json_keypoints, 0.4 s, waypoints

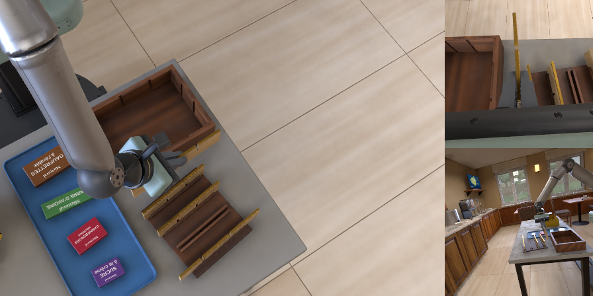R 567 198 135, -5 68 -73, 100 8 0, 4. Camera 901 31 1148, -28 23 -93, 54 84 5
{"arm": {"points": [573.8, 116.8, 223.2, 555.3, 197.2, 135.2, 579.7, 199.2, 135.3]}}

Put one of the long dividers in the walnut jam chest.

{"arm": {"points": [452.1, 126.0, 209.1, 440.5, 207.7, 121.3, 460.8, 208.0, 121.4]}}
